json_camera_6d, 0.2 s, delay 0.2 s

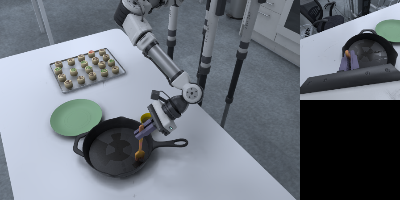R -36 114 869, -77 60 20, -33 -65 68, 6. Base. Camera 1590, 0 -73 -68
{"arm": {"position": [-0.036, 0.114, 0.869], "rotation": [-0.543, -0.461, -0.702, -0.327, -0.654, 0.682], "gripper": 0.006}, "base": [0.000, 0.000, 0.000]}

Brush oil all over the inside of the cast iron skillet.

{"arm": {"position": [-0.050, 0.077, 0.910], "rotation": [-0.544, -0.467, -0.697, -0.334, -0.642, 0.690], "gripper": 0.000}, "base": [0.000, 0.000, 0.000]}
